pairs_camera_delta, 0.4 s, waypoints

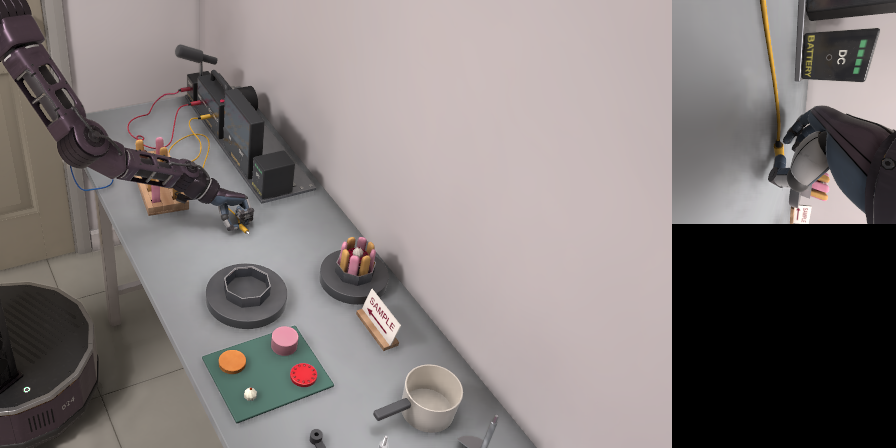R -230 10 1945, 41 91 8, 73 -38 57, 9, tips 14 23 89, 15 54 91, 5 36 62, -9 34 55, -18 33 50. Base. Camera 1295, 11 -76 -64

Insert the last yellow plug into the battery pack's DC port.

position x=+1 y=+3 z=+5 grip=-7 thumb thumb_x=+1 thumb_y=+4 thumb_z=+1 index index_x=+1 index_y=-6 index_z=+1 middle middle_x=+0 middle_y=+0 middle_z=+1 ring ring_x=+0 ring_y=+0 ring_z=+1 little little_x=+0 little_y=+0 little_z=+1 | base forward=+0 left=+0 turn_left=+0.0
